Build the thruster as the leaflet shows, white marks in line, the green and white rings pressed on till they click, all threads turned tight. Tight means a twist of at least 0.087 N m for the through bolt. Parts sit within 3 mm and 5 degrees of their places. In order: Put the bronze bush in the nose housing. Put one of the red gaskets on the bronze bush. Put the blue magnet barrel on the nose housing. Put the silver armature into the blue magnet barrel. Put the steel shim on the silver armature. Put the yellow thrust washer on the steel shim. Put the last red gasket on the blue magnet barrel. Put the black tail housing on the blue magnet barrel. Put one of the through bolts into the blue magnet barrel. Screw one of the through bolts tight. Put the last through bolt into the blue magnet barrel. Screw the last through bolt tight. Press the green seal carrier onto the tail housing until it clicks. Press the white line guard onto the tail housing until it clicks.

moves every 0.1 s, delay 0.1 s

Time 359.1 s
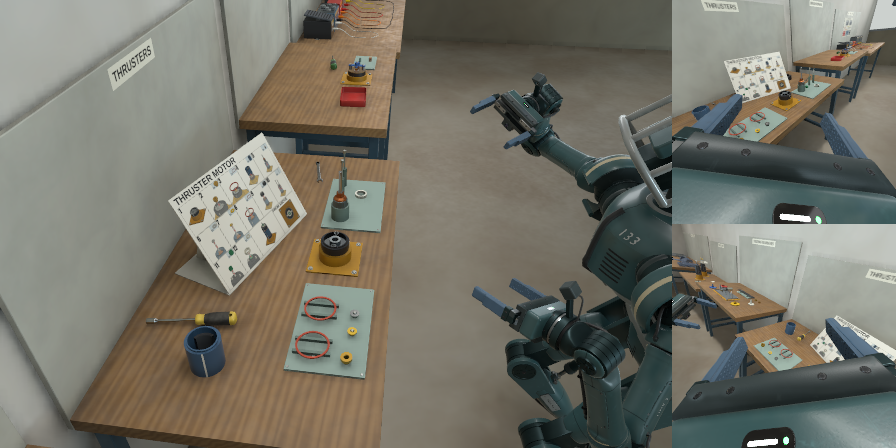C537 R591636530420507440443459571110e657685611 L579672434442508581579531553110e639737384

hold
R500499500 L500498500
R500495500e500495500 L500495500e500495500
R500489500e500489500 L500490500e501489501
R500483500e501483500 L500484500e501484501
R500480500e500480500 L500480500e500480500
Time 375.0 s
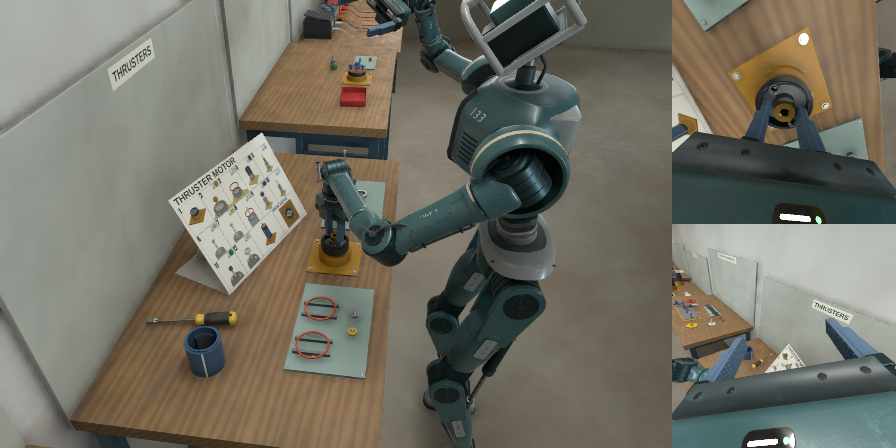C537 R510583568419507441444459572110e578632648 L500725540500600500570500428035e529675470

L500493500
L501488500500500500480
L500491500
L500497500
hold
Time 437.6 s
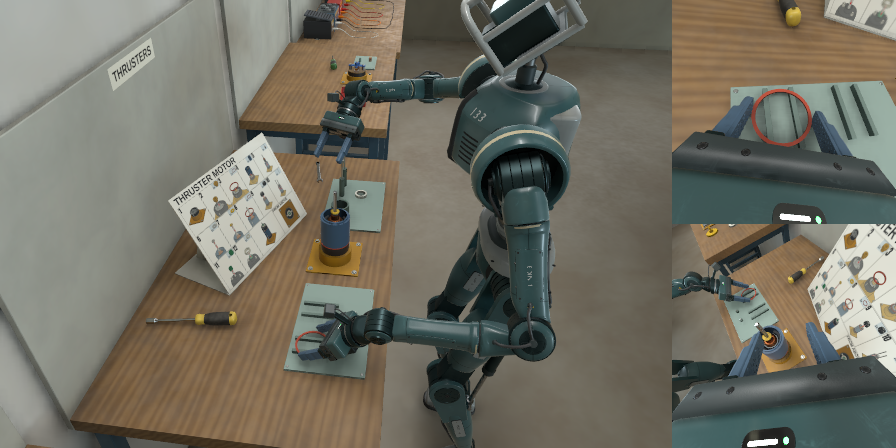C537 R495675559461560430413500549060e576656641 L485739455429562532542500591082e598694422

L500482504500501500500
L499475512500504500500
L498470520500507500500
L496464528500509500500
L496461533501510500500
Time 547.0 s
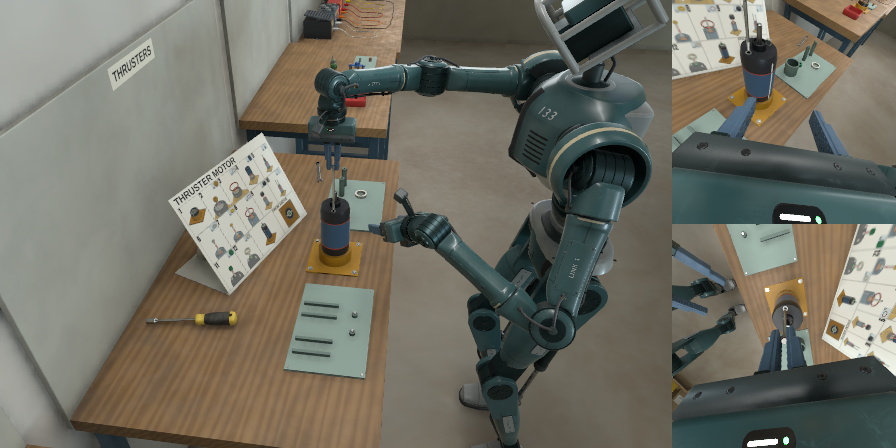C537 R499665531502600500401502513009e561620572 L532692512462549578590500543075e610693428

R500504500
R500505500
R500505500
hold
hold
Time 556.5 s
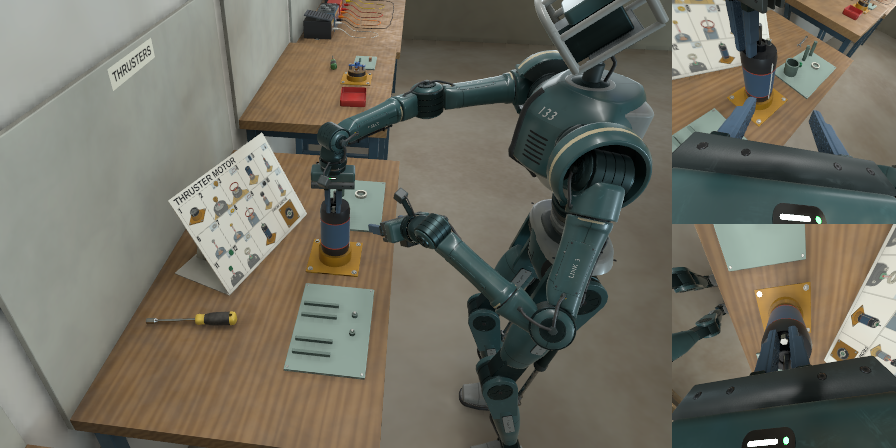C537 R499699531500600500400500493015e561636573 L532692512462549578590500543075e610693428

R501500500500491500500
R498500500500530500500
R497500499500550500500e501504495
R497500500500554500500
R497500500500554500497
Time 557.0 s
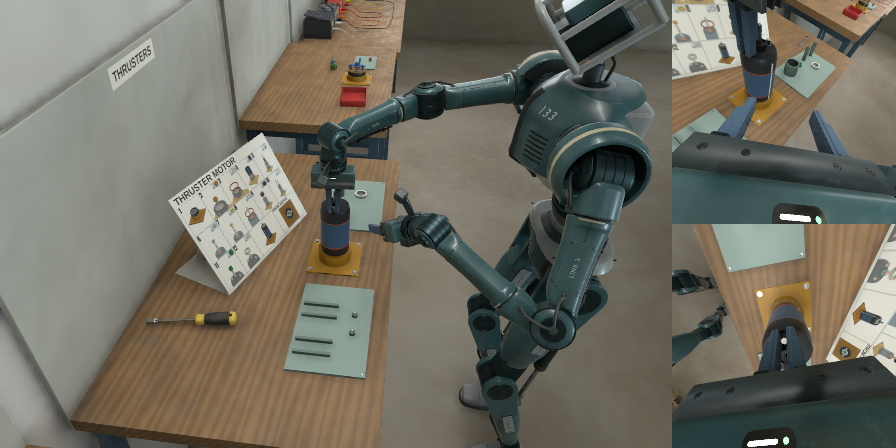C537 R499699531501600501401500515009e561637573 L532692512462549578590500543075e610693428

R497500500500546500506
R498500500500510500500
R500500499500471501500
R502500499500451501500
R502499500499447500500
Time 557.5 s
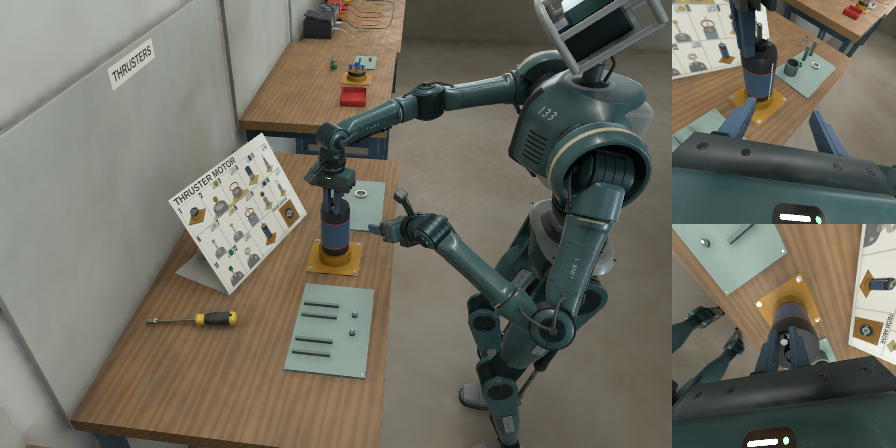C537 R499699531500600501405500532015e561637573 L532692512462549578590500543075e610693428

R502499501500447500500
R501500500500454500492
R500500500500490500500
R498500499500529500500
R497500500500549500500
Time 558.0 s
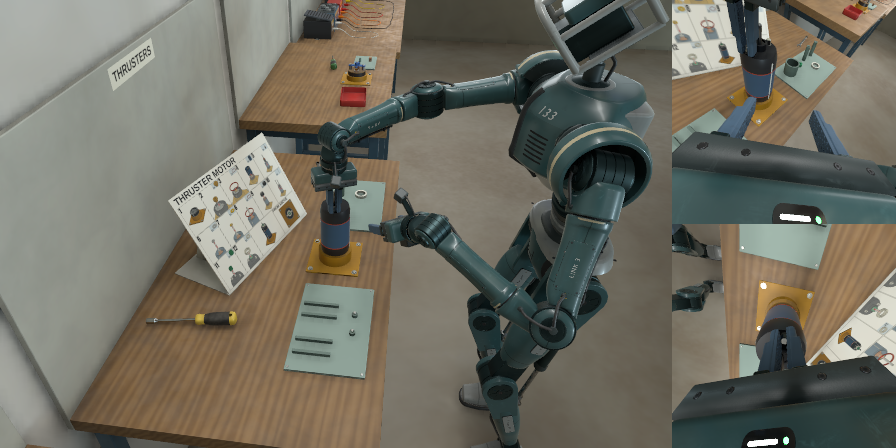C537 R500698531500600500403501477009e561637574 L532692512462549578590500543075e610693428

R497501500500554500500
R497501501500555500497
R497501501500547500506
R499501500500511500500
R500500499500471500500
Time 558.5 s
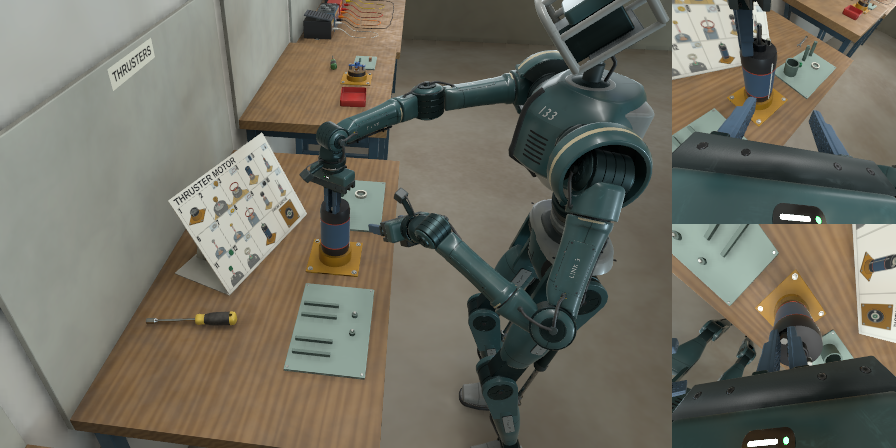C537 R499699532500600500419500558015e561637573 L532692512462549578590500543075e610693428

R502500499500451500500
R502499500500447501500
R502500500500447501500
R502500501500450500500
R501500500500469499500
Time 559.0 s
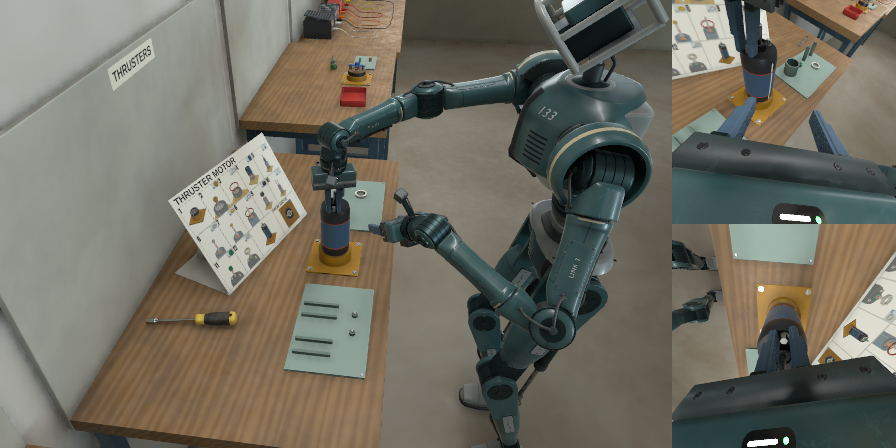C537 R500699531500600501404500474015e561637574 L532692512462549578590500543075e610693428

hold
R500500500500498500500
hold
hold
hold
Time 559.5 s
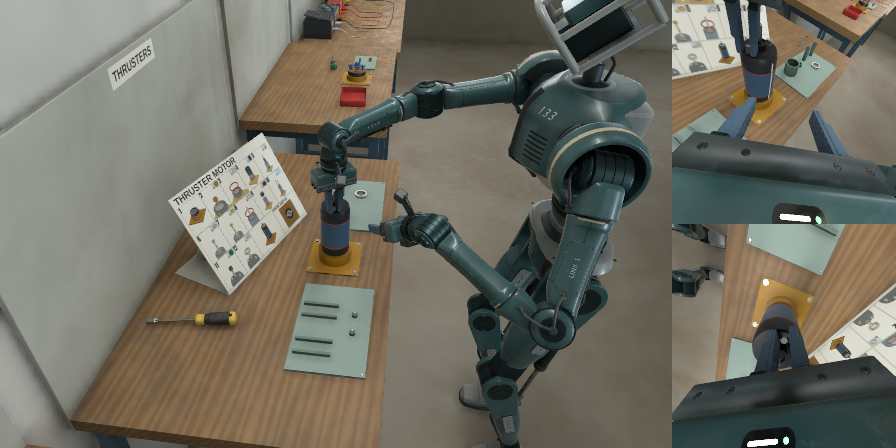C537 R500698531500600501410501456015e561637574 L532692512462549578590500543075e610693428

hold
R500500500500522500492
R499500499500544500500
R498500499500553500500
R497500500500553500500
R497501501500553500500
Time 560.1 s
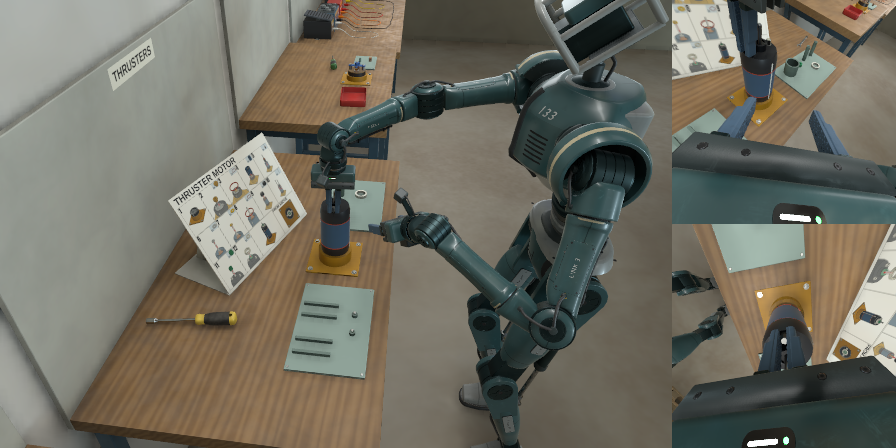C537 R499698531501600500401500516009e561637573 L532692512462549578590500543075e610693428

R497501501500545500506
R499500500500510500500
R501500499500471500500
R502500499500451501500
R502500500500447501500
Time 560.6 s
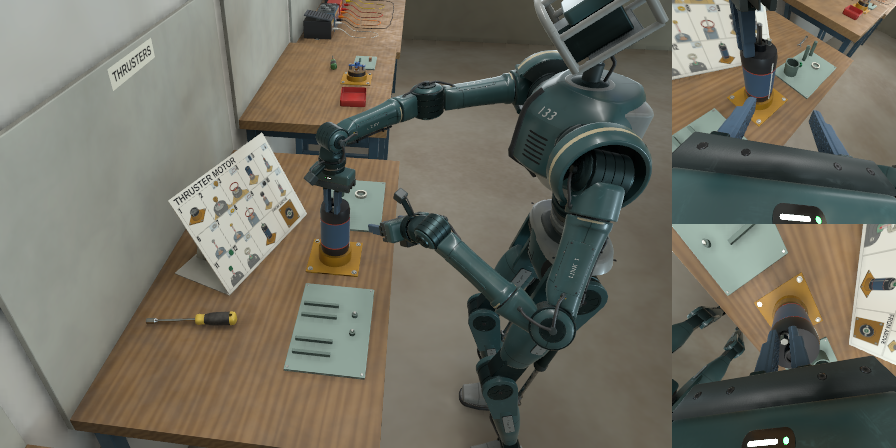C537 R499699531501600500405500532015e561637573 L532692512462549578590500543075e610693428

R501499501500447500500
R501499501500454500492
R501500500500490500500
R499501500500530500500
R498501499500550500500
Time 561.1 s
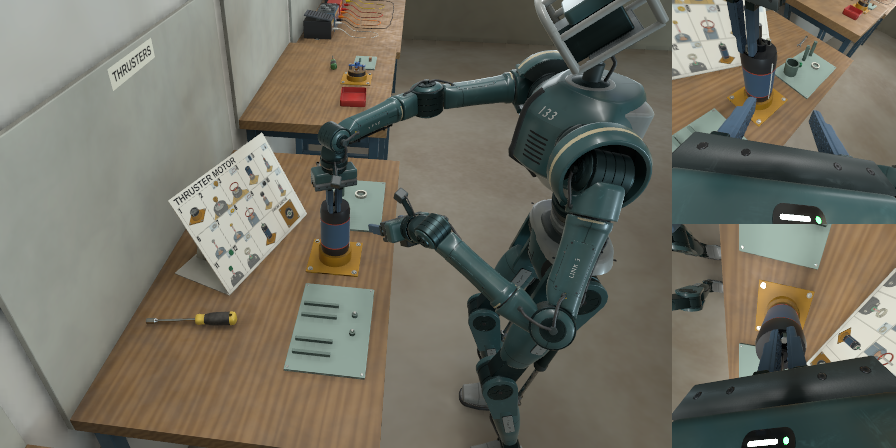C537 R500698531500600500403500477009e561636574 L532692512462549578590500543075e610693428

R497501500500553500500
R497501500500554500497
R497501500500547500506
R498501500500510500500
R500501499500470500500
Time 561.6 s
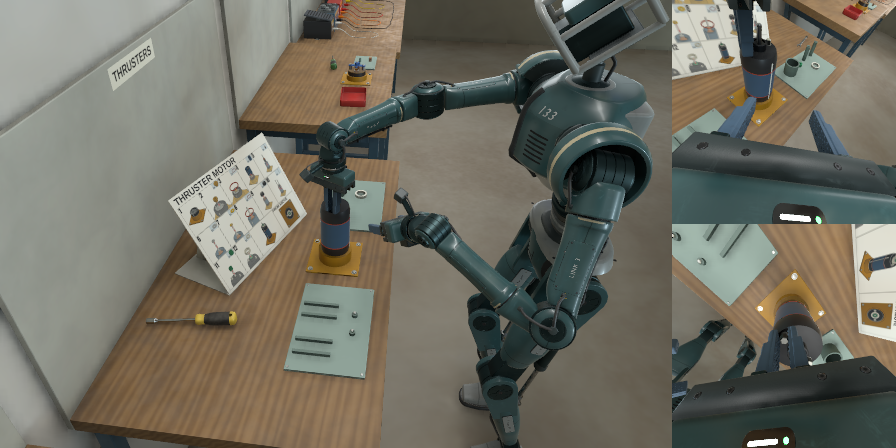C537 R499699532500600500419500559015e561636573 L532692512462549578590500543075e610693428

R502500499500451500500
R503499499500447500500
R502499501499447500500
R501500501499455500492
R500500500500490500500
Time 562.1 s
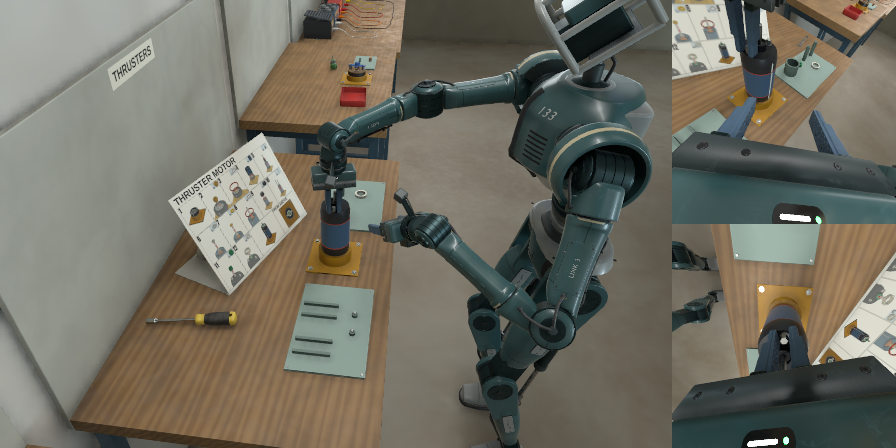C537 R500698531501600500403501475015e561636574 L532692512462549578590500543075e610693428

R499500499500530500500e500504497
R498500499500549500500
R497500500500554500500
R497500500500554500497
R497500500501546500506
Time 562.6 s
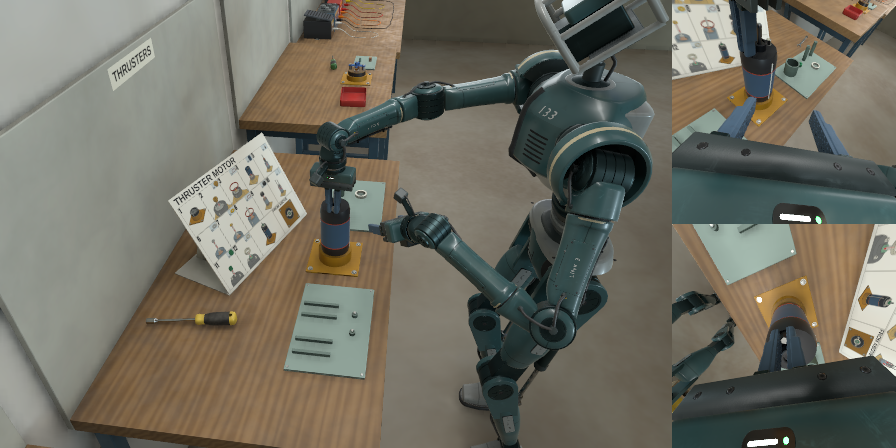C537 R499699531501600500406501534009e561637573 L532692512462549578590500543075e610693428

R498500500500511500500
R500500499500471500500
R502500500500451501500
R503499499500447501500
R502500501499447500500
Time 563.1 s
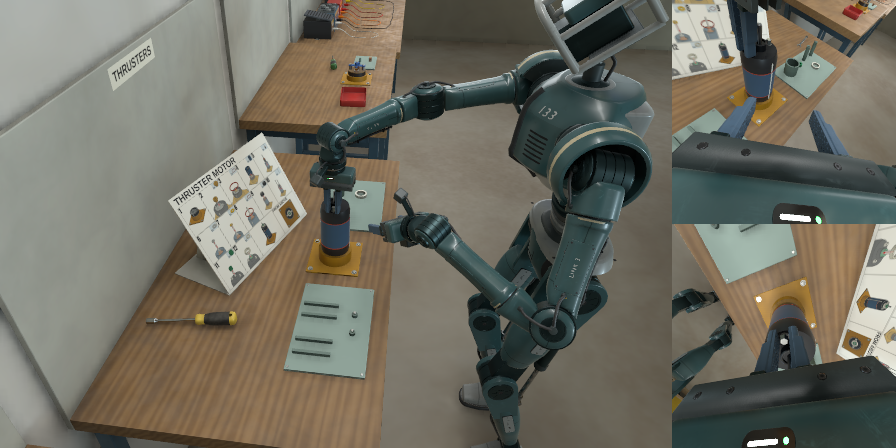C537 R499699531500600501401500513015e561637573 L532692512462549578590500543075e610693428

R501500501500453500492
R500500500500490500500
R499500499500530500500
R498500499500550499500
R497500499500554500500
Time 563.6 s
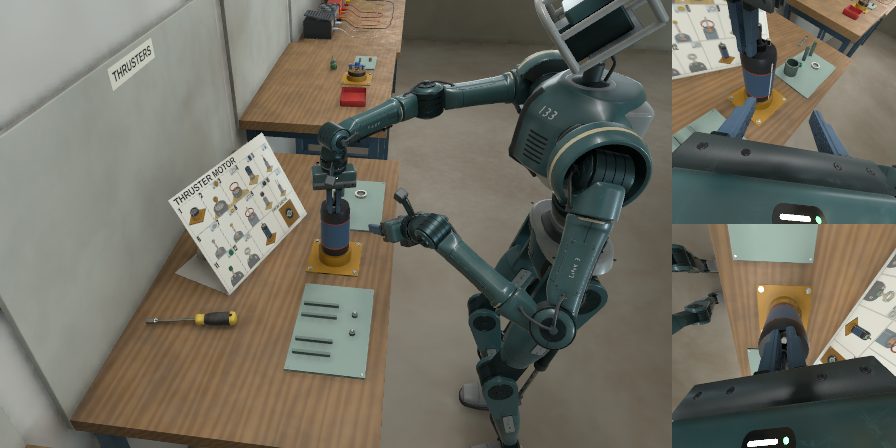C537 R500699531500600501400500495009e561637574 L532692512462549578590500543075e610693428

R497500500500555500497
R497500500500547500506
R498500500500510500500
R499500499500472501500
R502500499500452501500
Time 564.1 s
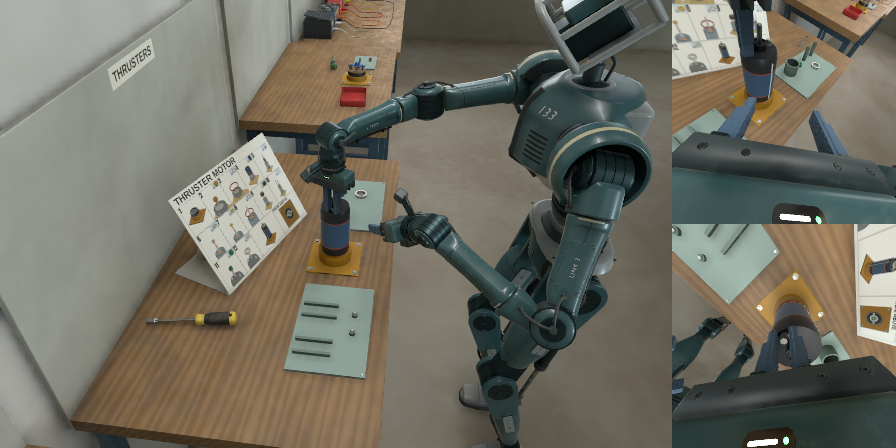C537 R499699531501600501412500548015e561637572 L532692512462549578590500543075e610693428

R503499500500447500500
R502500500500447500500
R501500500499454500492
R500500500499491500500
R499500500500530500500
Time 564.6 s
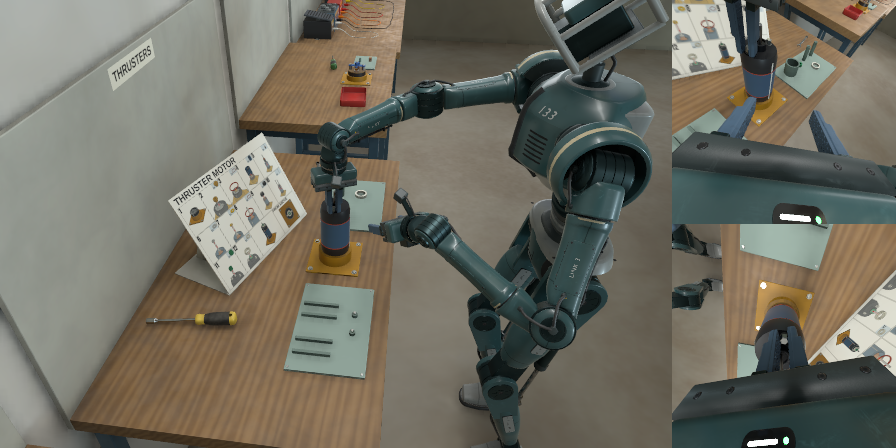C537 R500699531501600500406501465010e561637574 L532692512462549578590500543075e610693428

R497500500501550500500
R497500500500553500500
R497500501500554500497
R497500501500547500506
R499500500500510500500
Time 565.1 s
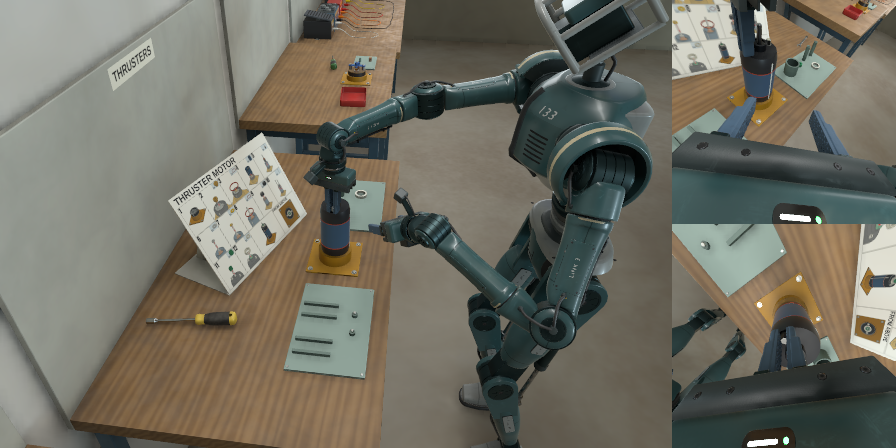C537 R499699531500600500414500551010e561637573 L532692512462549578590500543075e610693428

R501500499500470500500
R502500499500450500500
R502500500500447500500
R502500501500447500500
R502500501499450500500
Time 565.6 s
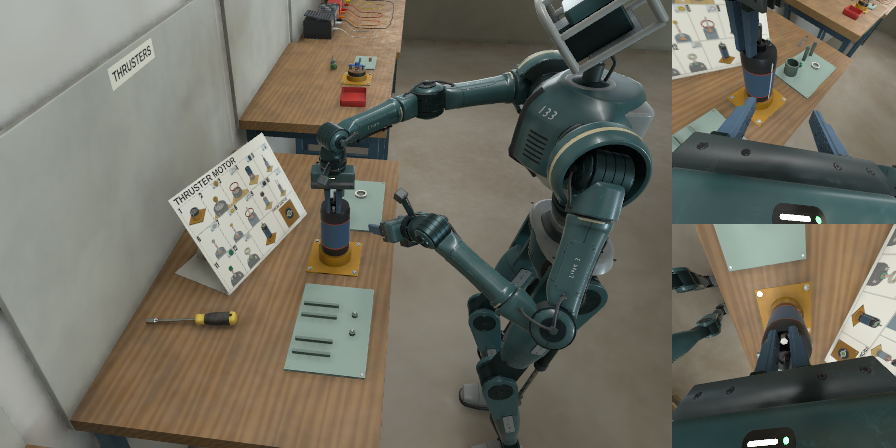C537 R499699531501600501400501493015e561636573 L532692512462549578590500543075e610693428

R501500500499469500500
R500500500500489500500
hold
hold
R500500500500522500492
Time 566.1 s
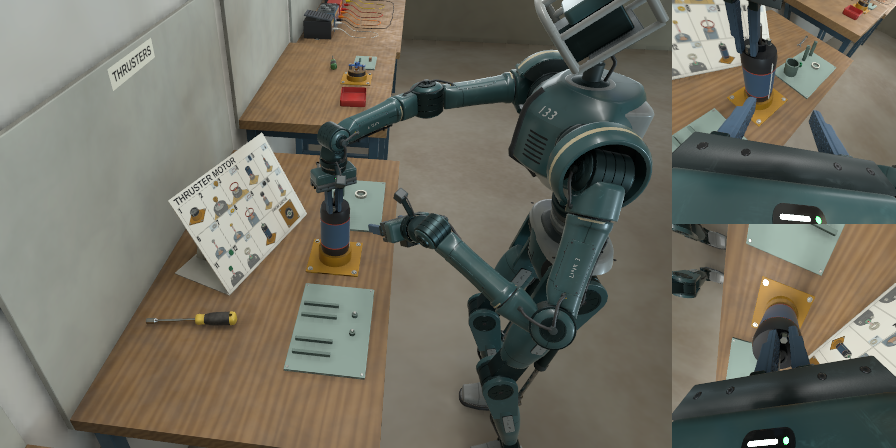C537 R500698531501600500410501457015e561636574 L532692512462549578590500543075e610693428

R499500499500544500500
R498501499500553500500
R497501500500552500500
R497501501500553500500e500505497
R497501501501546500506
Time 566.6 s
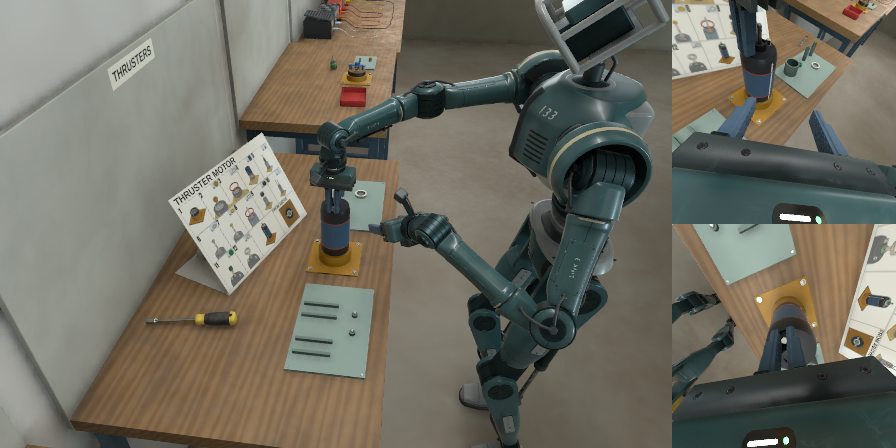C537 R499698531501600500406500534009e561636573 L532692512462549578590500543075e610693428

R499501500500510500500
R501500499500471500500
R502499500500451500500
R502499500500447501500
R501500500499446500500
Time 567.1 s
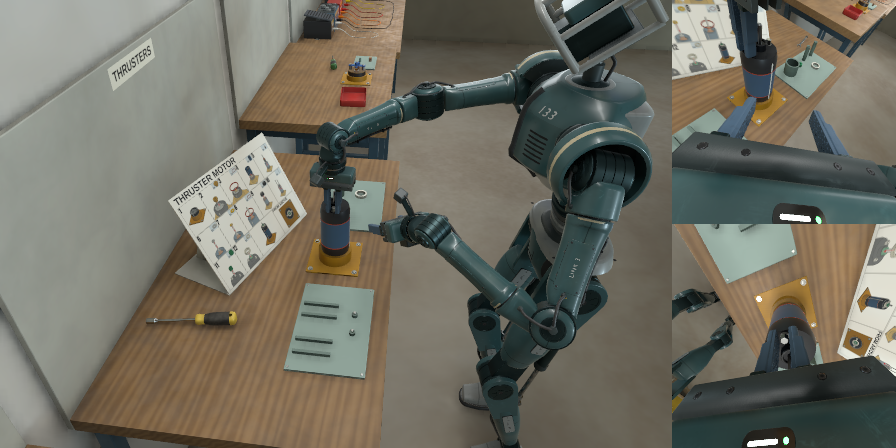C537 R499698531501600501401501513015e561637573 L532692512462549578590500543075e610693428

R501500500499453500492
R500500500500491500500
R499500500500530500500
R497500500500550500500
R497500500501553500500
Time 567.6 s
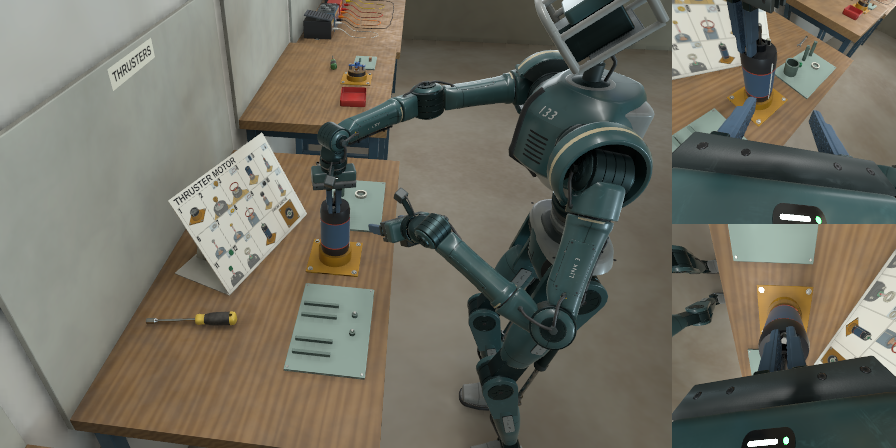C537 R500699531501600500400501495009e561637574 L532692512462549578590500543075e610693428

R497500501501555500497
R497500501500547500506
R498500500500510500500
R501500499500471500500
R502500499500451501500
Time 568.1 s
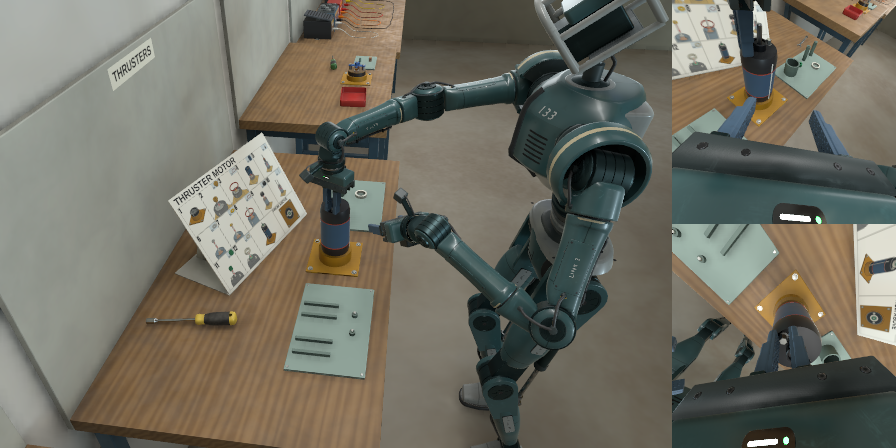C537 R499699531501600501413500549015e561637572 L532692512462549578590500543075e610693428

R502500500499447501500
R502500501500447500500
R502499500500455500492
R501499499500491500500
R499500500500530500500
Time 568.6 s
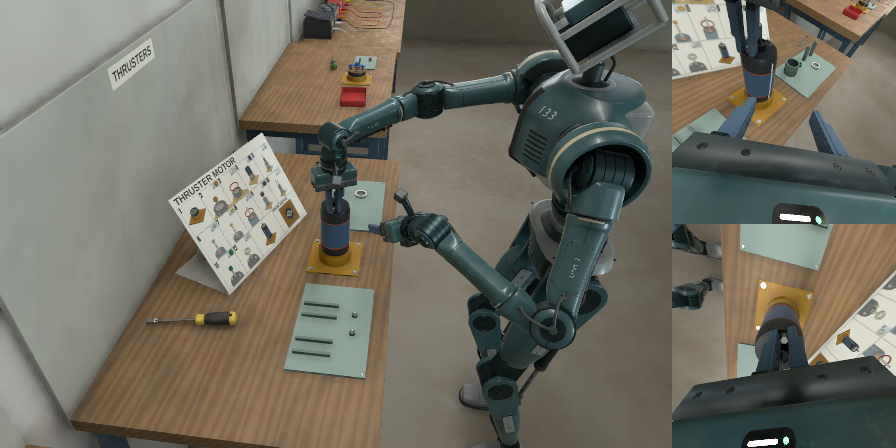C537 R500698531500600500406500466010e561637574 L532692512462549578590500543075e610693428

R497500500500549499500
R497500500500553499500
R497500501500554500497
R497501501501546501506
R498500500500511501500
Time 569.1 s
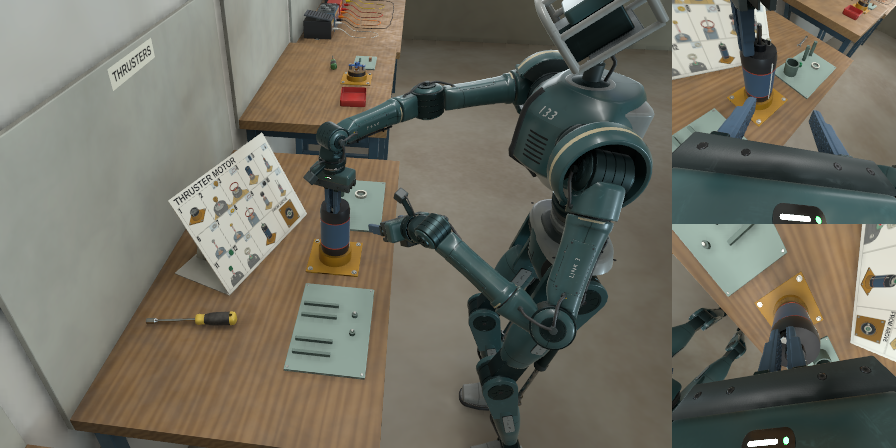C537 R499698531501600500414501551009e561637573 L532692512462549578590500543075e610693428

R500500499500471500500
R502500500500451500500
R503500500500447500500
R502500500500447500500
R501500500500454500492
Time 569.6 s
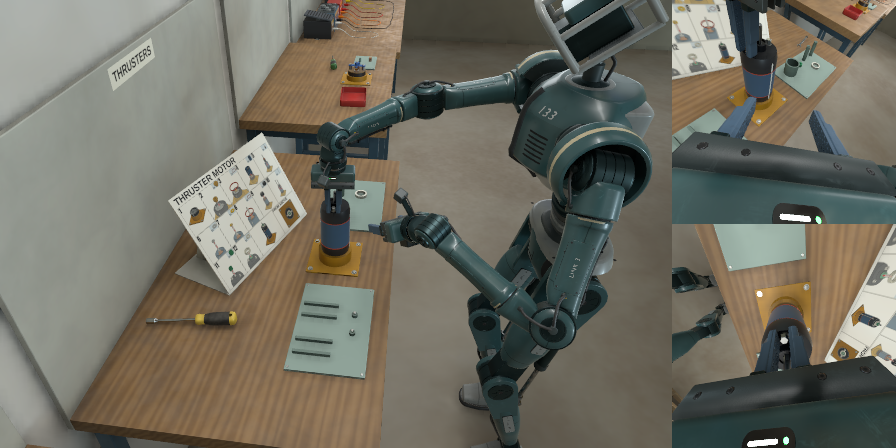C537 R500698531500600501400500493015e561637573 L532692512462549578590500543075e610693428

R500500500500491500500
R499500500500529500500
R497500500500549500500
R497500500500554500500
R497500501500555500497
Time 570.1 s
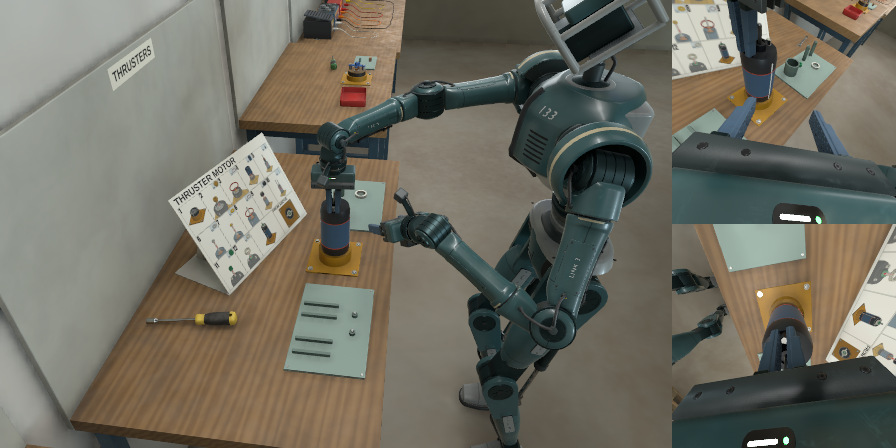C537 R499699531501600501401501514009e561636573 L532692512462549578590500543075e610693428

R497500501500547500506
R499500500500510500500
R500500500500471501500
R502500499500451501500
R502500500500447500500
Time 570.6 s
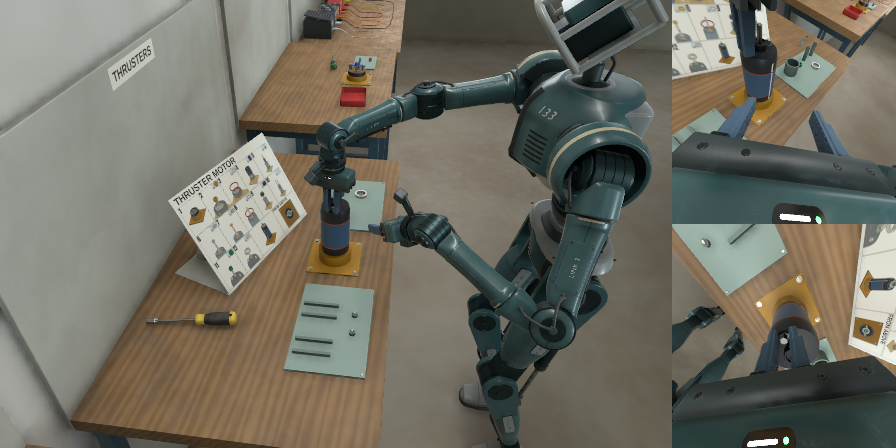C537 R499699531500600500405500531015e561636573 L532692512462549578590500543075e610693428

R502500500500447500500
R502500500500454500492
R500500500500491500500
R499500500500530500500
R497500500500550500500
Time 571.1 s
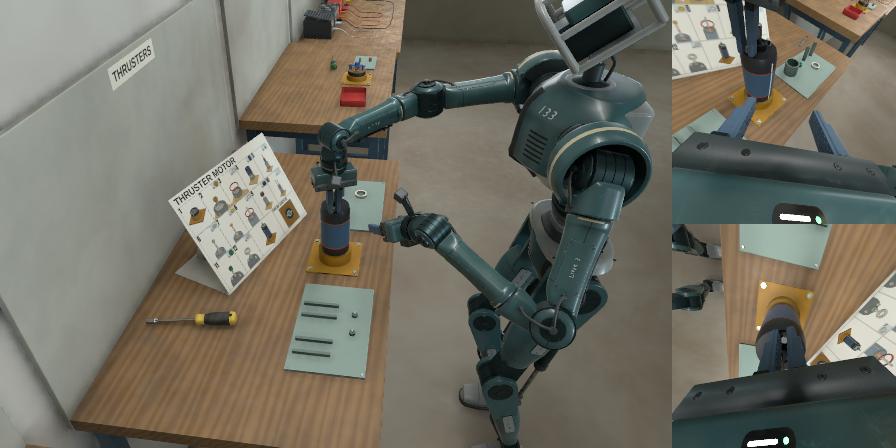C537 R500698531500600501403500476009e561636574 L532692512462549578590500543075e610693428

R497500500500554500500e501503497
R497500501500555500497
R497500501500547500506
R498500500500510500500
R500500499500470500500
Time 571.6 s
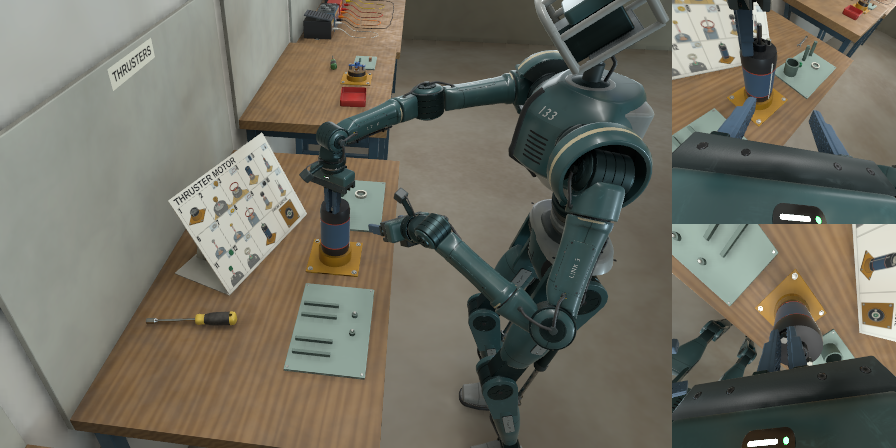C537 R499699532501600500419500559014e561637573 L532692512462549578590500543075e610693428

R502500499500451501500
R503500500500447501500
R502500501500447500500
R502500500500451500500
R501500500500469500500
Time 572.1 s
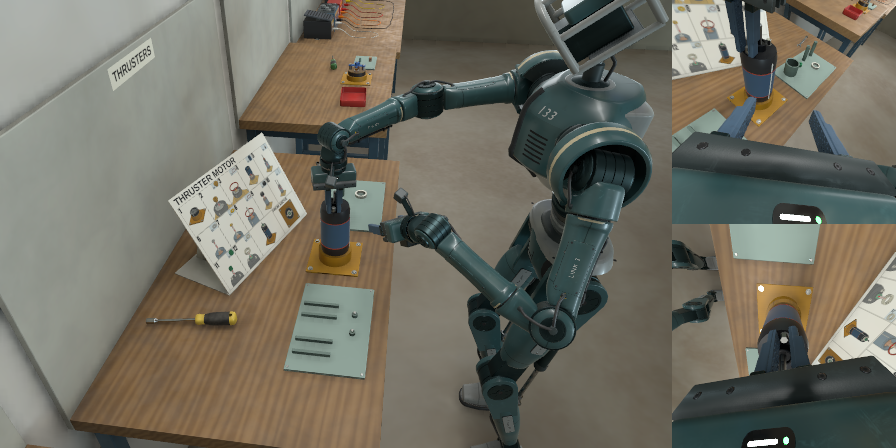C537 R500699531500600501404500474015e561637574 L532692512462549578590500543075e610693428

hold
hold
R500500499500500499500
hold
hold
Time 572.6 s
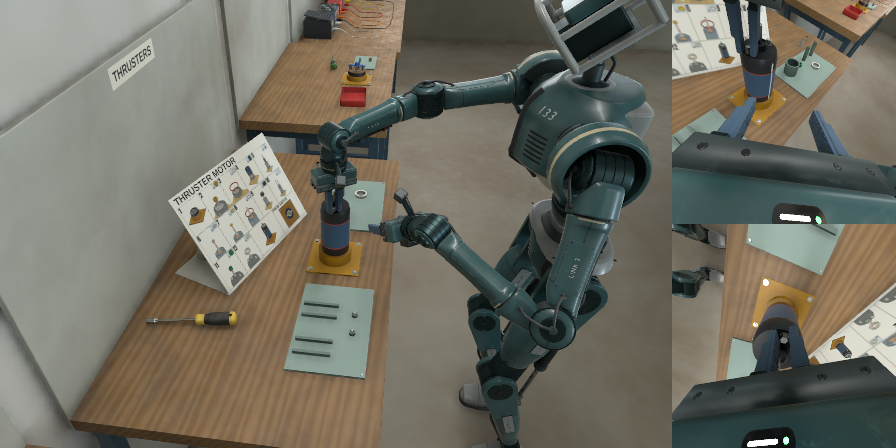C537 R500699531501600501410501456015e561637574 L532692512462549578590500543075e610693428

hold
hold
R500500501
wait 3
R500500500500522500492
R499500500500544500500
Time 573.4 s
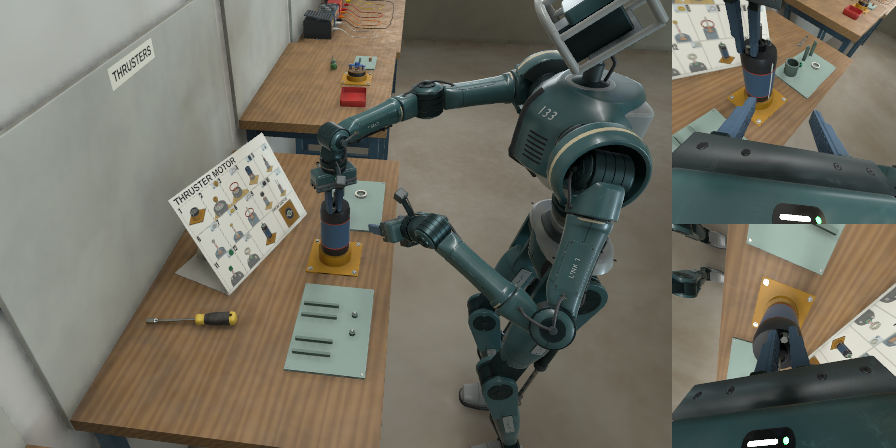C537 R500699531501600501410501457015e561637574 L532692512462549578590500543075e610693428

R498501500500552500500
R497501500500552500500
R497501501500553500500
R498501501501546500506
R499501501501510500500
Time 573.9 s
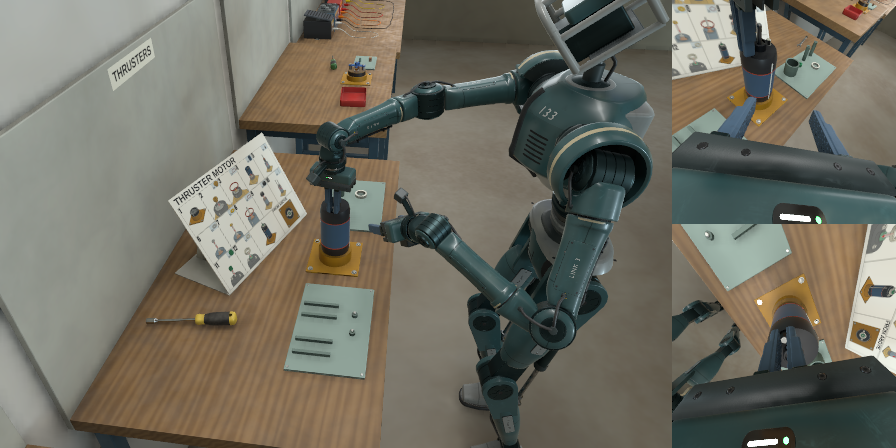C537 R499699531501600500410501543009e561637573 L532692512462549578590500543075e610693428

R500500500500471500500
R502499499499450501500
R502499499499446501500
R502500501500446500500
R501500500500454500492
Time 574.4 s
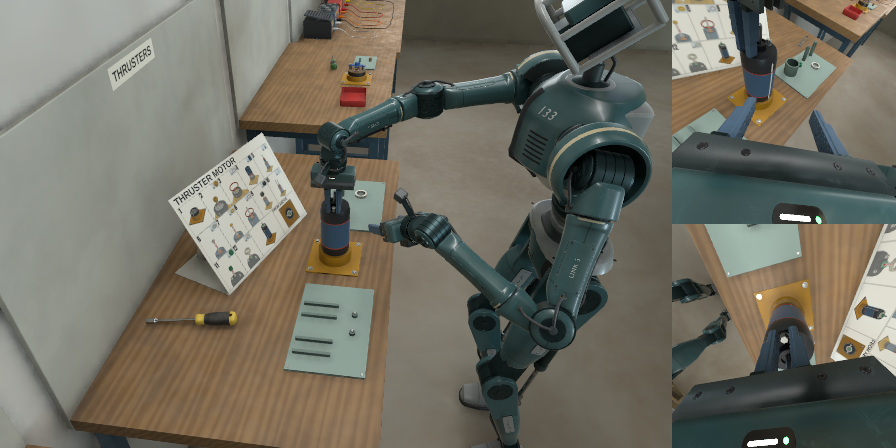C537 R499699531500600500400500503015e561637574 L532692512462549578590500543075e610693428

R500500500500490500500
R499500500500530500500
R498500500500550500500
R498500500500553500500
R497501500500553500497
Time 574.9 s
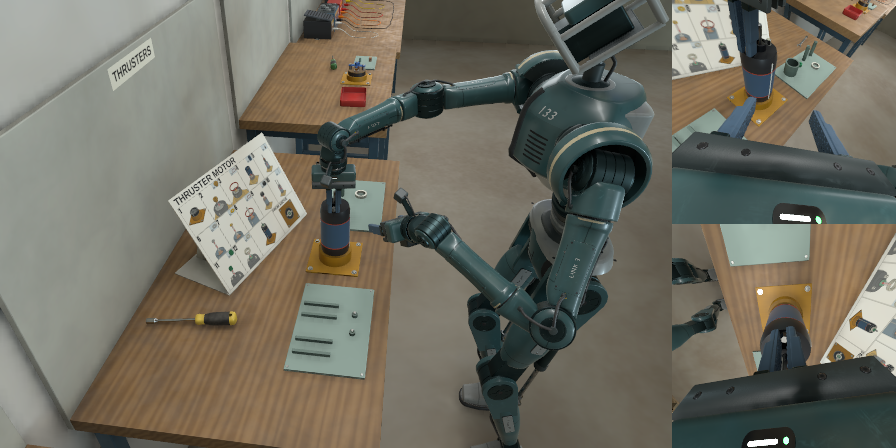C537 R500699532500600500400500506009e561637574 L532692512462549578590500543075e610693428

R497501500500546500506
R498500500500511500500
R500500500500471500500
R502500500500450500500
R502500500500446500500
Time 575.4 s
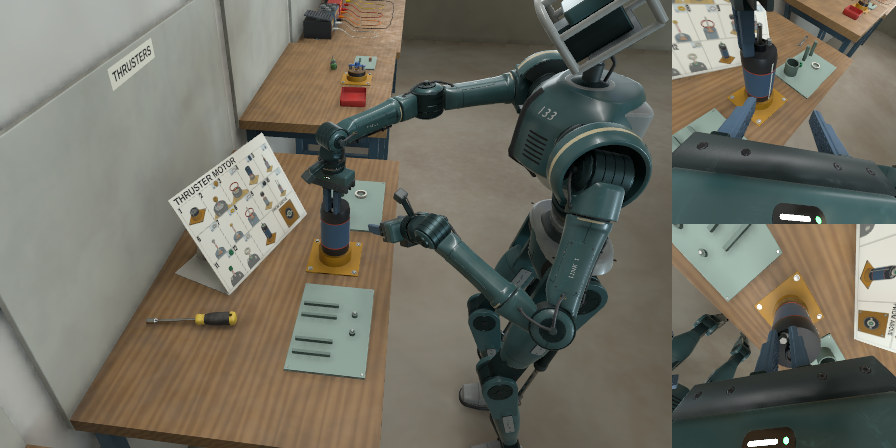C537 R499699532500600500409500541015e561636573 L532692512462549578590500543075e610693428

R502500500500447500500
R502500500500454500492
R501500500500491500500
R499500500500530500500e501504499
R498500499500550500500
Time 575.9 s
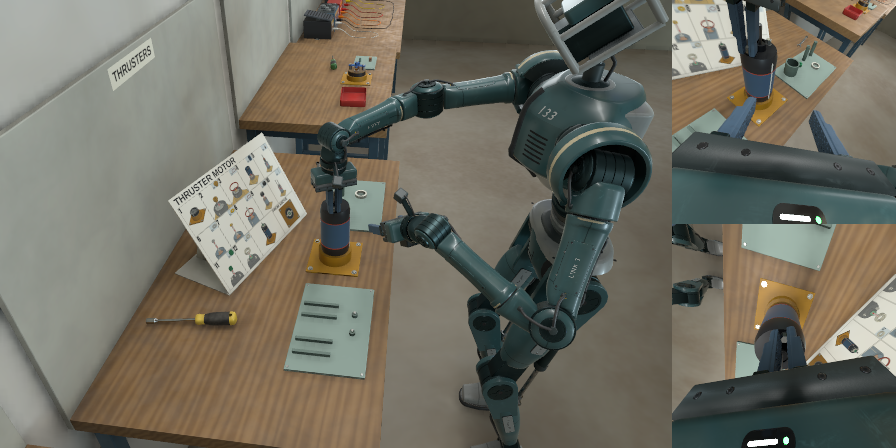C537 R500699532501600501405501470009e561636574 L532692512462549578590500543075e610693428

R498500500500553500500
R497500500500553500497
R497500500500545500506
R498500500500510501500
R500500500500470501500
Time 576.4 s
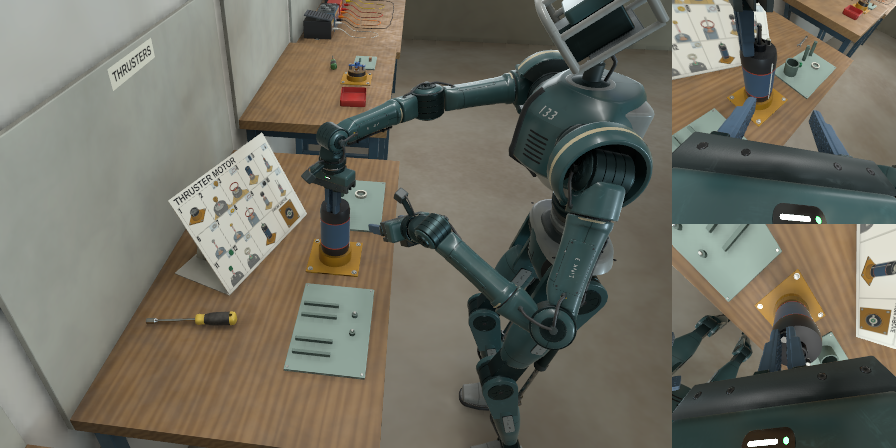C537 R499699532501600500418500557011e561637573 L532692512462549578590500543075e610693428

R502500500500450500500
R502499500500447500500
R502499500500447500500
R502500500500455500492
R501500500500491500500
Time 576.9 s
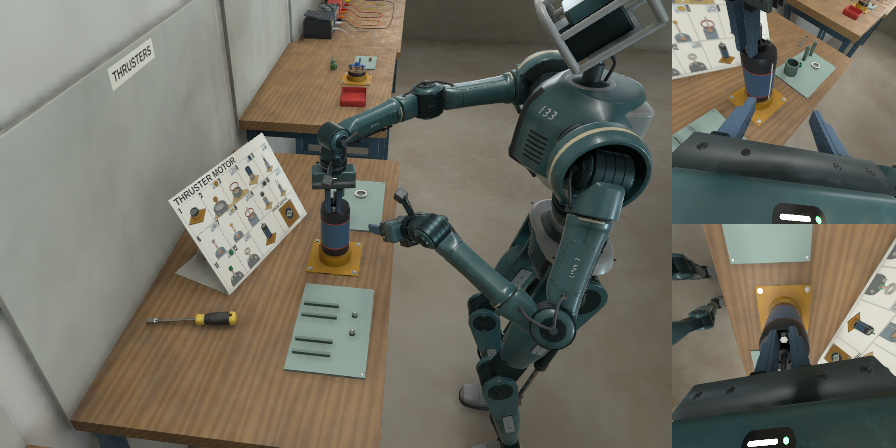C537 R500699532500600501402500483015e561637574 L532692512462549578590500543075e610693428

R499500499500530500500
R498500500500549499500
R498501500500554500500
R497501500500553500497
R497501501500546500506
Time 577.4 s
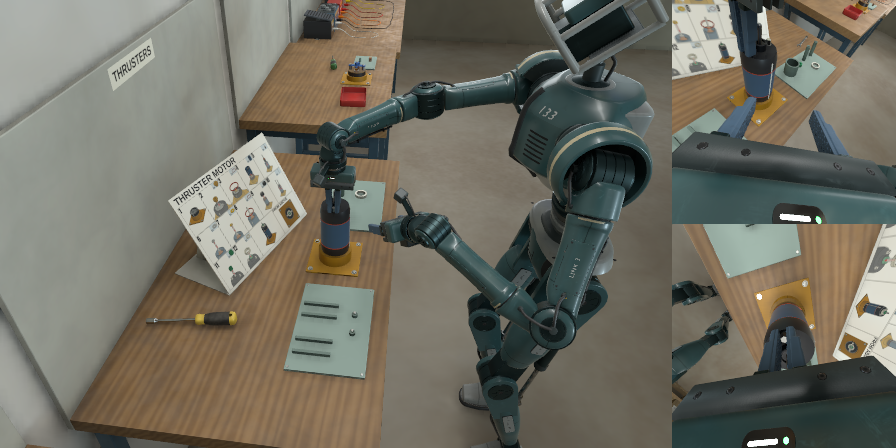C537 R499699532501600501403500525009e561637573 L532692512462549578590500543075e610693428

R498501500500510500500
R501500499500471500500
R502499499500450501500
R502499500500446501500
R502500501500447500500
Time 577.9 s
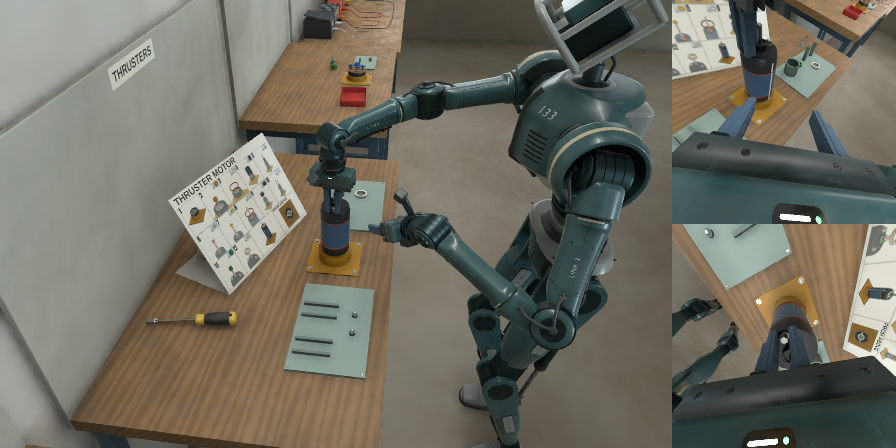C537 R499699531500600501402500522015e561637573 L532692512462549578590500543075e610693428

R502500500500454499492
R500500500500490500500
R499500499500530500500
R498500500500549500500
R498500500500553500500
